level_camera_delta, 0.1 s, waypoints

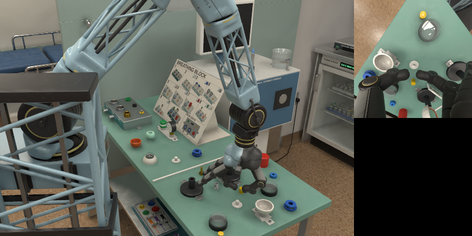R 205 712 904, 0 100 0, -93 0 37, 14, tips 0 -20 158, 30 125 156, 0 17 160, -30 125 156. Base. Camera 790, 0 45 89, 100 0 0

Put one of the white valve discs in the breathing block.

R501507509500458500499t500500500i500500500m500500500r500500500 B500500500
